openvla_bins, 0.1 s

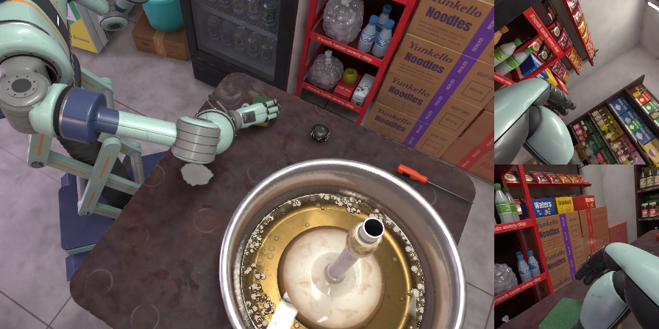R 47 -198 1335, 25 -35 90, 95 -6 -29, 80, tips 15 0 124, 21 94 126, 4 95 126, -12 93 121. L -68 -515 1042, 60 68 -42, -80 56 -23, 96, tips 15 12 123, 21 -106 124, 4 -106 125, -13 -107 122. Camera 1151, -1 -46 -89

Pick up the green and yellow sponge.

128 130 134 128 128 128 163 128 131 128 128 125 128 128 125 128 129 125 128 128 128 128 128 128 128 255 128 128 128 128 128 128 128 128 128 128 128 128
